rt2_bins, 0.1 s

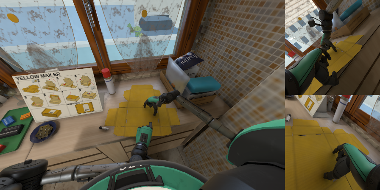R 441 -137 17, -14 21 -97, 83 56 0, 54, tips 16 -1 124, 15 92 126, 6 44 74, -10 40 66, -22 39 59. L 282 -92 26, 41 -20 -89, -80 38 -46, 28, tips 16 -17 107, 16 -77 108, 6 -44 74, -10 -40 67, -21 -39 60. Base. Head -11 47. Camera 77 -15 581, 67 -13 -73, -19 -98 0

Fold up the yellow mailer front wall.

0 128 128 128 128 128 128 152 129 133 127 129 123 128 128 128 127 128 128 127 129 128 126 128 128 128 128 128 128 180 128 128 128 128 128 128 128 128 128 128 128 128 128 128 128 128 128 128 128 128
